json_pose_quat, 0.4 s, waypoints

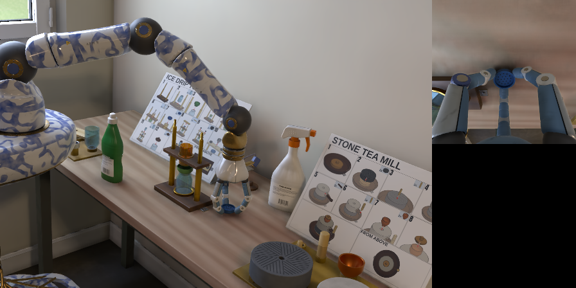R 453 -426 715, -1 -1 -100, -50 -87 1, 34, tips 0 -24 146, 23 13 146, -21 12 146. Base. Camera -519 -1365 1441, 64 67 -37, 74 -67 8
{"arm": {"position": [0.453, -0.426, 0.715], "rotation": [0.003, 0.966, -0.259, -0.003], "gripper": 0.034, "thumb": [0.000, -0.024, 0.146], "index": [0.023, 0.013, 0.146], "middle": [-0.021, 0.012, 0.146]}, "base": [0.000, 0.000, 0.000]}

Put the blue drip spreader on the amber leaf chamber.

{"arm": {"position": [0.453, -0.426, 0.796], "rotation": [0.004, 0.966, -0.259, -0.002], "gripper": 0.019, "thumb": [0.000, -0.015, 0.143], "index": [0.010, 0.006, 0.141], "middle": [-0.008, 0.005, 0.141]}}
